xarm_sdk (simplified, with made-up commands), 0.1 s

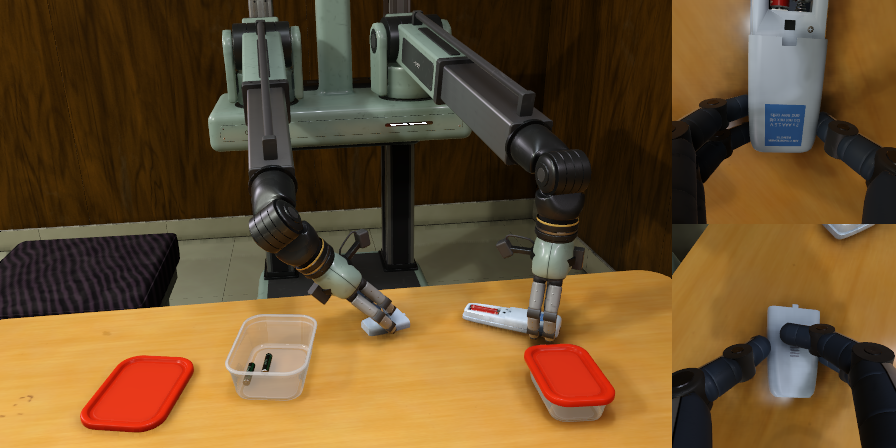R 658 15 21, -21 63 -75, 90 43 12, 21, tips 0 -19 144, 12 5 141, -12 33 148. L 714 266 17, -2 -1 -100, -86 51 1, 41, tips 0 29 144, 12 -30 146, -12 -29 146. Camera 1558 -99 536, -93 5 -37, 7 100 -4
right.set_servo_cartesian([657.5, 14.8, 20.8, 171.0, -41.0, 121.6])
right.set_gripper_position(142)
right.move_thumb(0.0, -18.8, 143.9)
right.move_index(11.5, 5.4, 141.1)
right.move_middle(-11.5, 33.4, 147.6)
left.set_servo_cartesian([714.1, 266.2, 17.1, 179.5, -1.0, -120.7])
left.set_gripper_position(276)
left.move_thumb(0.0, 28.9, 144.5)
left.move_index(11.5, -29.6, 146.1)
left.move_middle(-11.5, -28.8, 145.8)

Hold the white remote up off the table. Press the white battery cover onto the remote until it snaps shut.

right.set_servo_cartesian([657.4, 14.8, 32.2, 171.1, -41.0, 121.5])
right.set_gripper_position(74)
right.move_thumb(0.0, -15.8, 142.9)
right.move_index(11.5, 14.5, 144.2)
right.move_middle(-11.5, 14.8, 143.1)
left.set_servo_cartesian([712.4, 262.6, 32.1, 180.3, -1.2, -119.7])
left.set_gripper_position(177)
left.move_thumb(0.0, -11.6, 123.7)
left.move_index(11.5, 4.2, 133.2)
left.move_middle(-11.5, 2.4, 134.6)
